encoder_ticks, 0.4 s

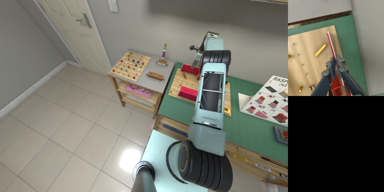R joints -8 71 -16 38 16 60 87, 786 32 118, 22 0 -97, 97 1 22, 6. Torso joints 399. Base. Camera -17 162 720, 47 21 -85, 40 -91 0
1961,2852,1866,2477,2236,2730,3037,6,399,0,0,2048

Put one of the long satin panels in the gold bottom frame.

1958,2843,1866,2496,2236,2721,3034,0,399,0,0,2048
